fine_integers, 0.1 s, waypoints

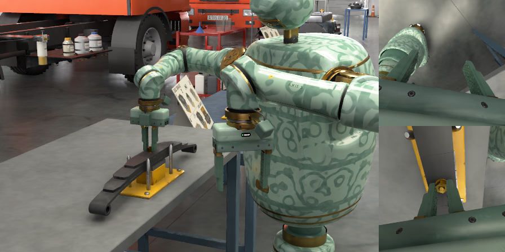R 324 -363 119, 1 0 -100, -69 72 0, 17. L 407 292 228, -1 -1 -100, 95 -31 -1, 79. Base. Camera 989 1192 619, -44 -86 -25, -89 46 0
32352,-36261,11904,-11668,29087,-27,1692,40669,29209,22756,-25420,-18418,251,7919,0,0,0

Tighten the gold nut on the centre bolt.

32417,-36466,11968,-11663,29047,-191,2219,40691,29168,22790,-25530,-18346,180,7919,12,44,0
